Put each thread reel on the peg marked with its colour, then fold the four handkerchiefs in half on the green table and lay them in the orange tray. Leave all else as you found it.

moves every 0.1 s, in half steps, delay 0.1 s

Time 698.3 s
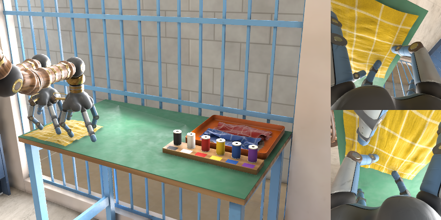C520 R406661628499600500584501555060t500460680i645500657m500540679r358500661e376577528 L365662650500600501416500446027t500526674i640500663m500479672r359500662e332585551

R503504497501502498500t500503499m500503502 Lt500509505i506500495m500486507r495500495
Rt500504499r497500497 Li509500492r493500494
hold
Rt500503499m499504501r497500497 Lt500509503i503500497
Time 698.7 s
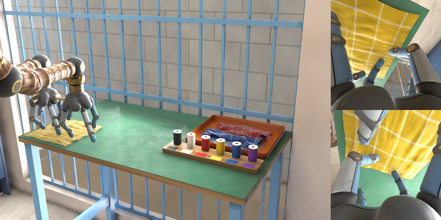C520 R406661628500600500584500554057t500462679i645500657m501539679r359500662e376577528 L366662650500600501416501446042t500530677i642500661m500469677r355500658e332585551

Rr497500497 Lt500507502i503500497r499500499
Rr497500497 Li503500497m500497501
R499498498m498504501r497500497 L499498498t500507502m500497502
Rt500501499r497500497 Lt500506502i503500497m500496502
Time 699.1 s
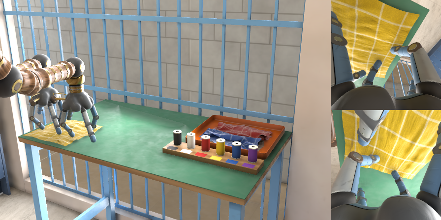C520 R406661628500600500584500554057t500463679i645500657m501539679r361500664e375577528 L366662650500600501416501446046t500533677i641500662m500467678r354500658e332585551

Rt500499500 Lt500505501i503500497
Rt500498501r495500496 Lt500504501i503500497
Lt500503501i506500494
Lm500497501
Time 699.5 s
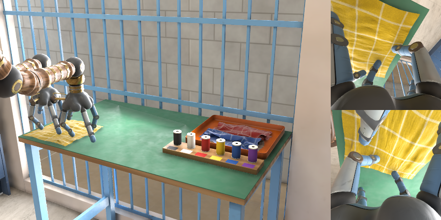C520 R406661628500600500584499554059t500462679i645500657m500540679r362500664e375577528 L366661650500600501416501446051t500537678i639500664m500466679r354500657e332585551

Rm499501500r495500496 Lt500501501
R501502498t500499500m500501500r495500496 L499502496
R503502495 Lt500500501m501497501
R503502495 L499504496
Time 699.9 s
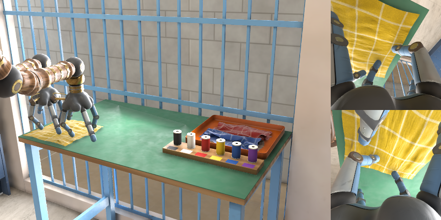C520 R407661628500600501584500554059t500462679i645500657m500540679r355500659e375577528 L366661650500600501416501446051t500536678i640500663m500465679r354500657e332585551

Rm499500500r498500498
R501502498500498500500
Rt500499500 Lt500501502
R501502496500500500500
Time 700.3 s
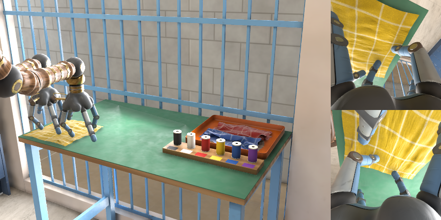C520 R407661628500600501584500555059t500461679i645500657m500540679r356500659e376577528 L366661650500600501416501446050t500535678i640500663m500465679r354500657e332585551

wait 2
Rm499500501
Lm500499500
Rm499499501
L501504498501500498500t500502500
hold
Rm499500500 Lm500501500
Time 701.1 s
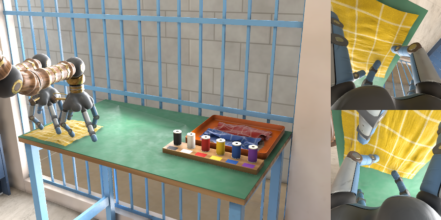C520 R407661628500600501584499554058t500461679i645500657m500539679r356500659e376577528 L366661650500600501416500446051t500535679i640500663m500464679r354500657e332585551

Rt500500501
Lm500501500
Lm500501500
hold
Lm500501500
Rm499500499
hold
Lm500502499
Rt500499500
Rm501500501 Lm500501500
Lm500499500
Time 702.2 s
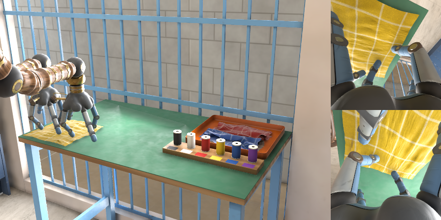C520 R407661628500600501584500554057t500461679i645500657m500538679r356500659e376577528 L366661650500600501416500446050t500535679i640500663m500465679r354500657e332585551

Lt500501501
hold
Lt500500501
hold
Rm501501500
Lt500501501
hold
hold
Rm500501500
hold
hold
Lt500501500
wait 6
Lt500501501
hold
hold
hold
Rm500502501
hold
hold
Rt500498500 Lt500498500m500502500
Lt500495500m500504500
Lt500495500m500504500
